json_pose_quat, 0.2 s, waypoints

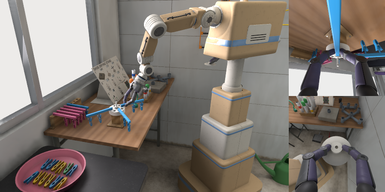R 339 -119 234, 49 58 -65, 76 -64 0, 26, tips 0 -23 146, 0 20 147. L 153 702 120, 5 57 -82, -100 -2 -8, 6, tips 0 13 146, 0 -10 146. Base. Camera -936 1133 648, 82 -42 -38, -46 -89 -1
{"right": {"position": [0.339, -0.119, 0.234], "rotation": [0.178, -0.823, -0.382, -0.380], "gripper": 0.026, "thumb": [0.000, -0.023, 0.146], "index": [0.000, 0.020, 0.147]}, "left": {"position": [0.153, 0.702, 0.120], "rotation": [0.234, -0.690, 0.659, 0.188], "gripper": 0.006, "thumb": [0.000, 0.013, 0.146], "index": [0.000, -0.010, 0.146]}, "base": [0.000, 0.000, 0.000]}

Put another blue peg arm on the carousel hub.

{"right": {"rotation": [0.178, -0.823, -0.382, -0.381], "gripper": 0.012, "thumb": [0.000, -0.016, 0.144], "index": [0.000, 0.010, 0.143]}, "left": {"position": [0.153, 0.702, 0.119], "rotation": [0.234, -0.690, 0.658, 0.188], "gripper": 0.012, "thumb": [0.000, 0.017, 0.145], "index": [0.000, -0.013, 0.146]}}
